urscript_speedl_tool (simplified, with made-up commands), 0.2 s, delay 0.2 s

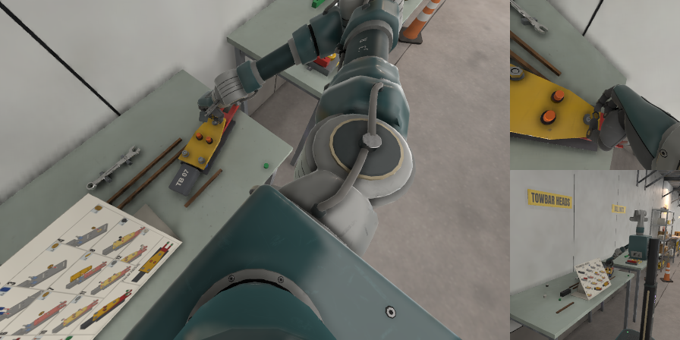R -154 569 422, 1 100 0, -82 1 58, 5, tips 18 33 106, 19 60 108, 7 45 63, -10 43 56, -22 42 51. Base. Head -49 69. Camera 639, 0 93 36, 100 0 0

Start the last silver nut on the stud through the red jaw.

speedl(in_tool([-0.003, 0.001, 0.019, -0.17, 0.05, 0.00]), a=5)
rq_move(255)
set_thumb([0.000, 0.000, 0.000])
set_index([0.000, 0.000, 0.000])
set_middle([0.000, 0.000, 0.000])
set_ring([0.000, 0.000, 0.000])
set_little([0.000, 0.000, 0.000])
set_base([0.000, 0.000, 0.00])
set_head([0.00, 0.00])
